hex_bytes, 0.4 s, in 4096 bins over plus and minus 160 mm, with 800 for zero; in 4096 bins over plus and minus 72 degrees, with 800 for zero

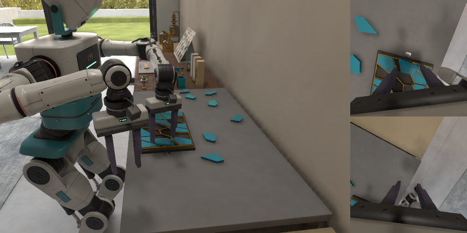R -136 427 550, 0 100 0, -90 0 -43, 55. L -50 512 841, -5 100 -1, -86 -5 -51, 79. Base. Camera 568, 0 45 89, 100 0 0

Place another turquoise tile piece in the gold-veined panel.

80080080080080080091E7FA7FE8977F37F9804612800800800
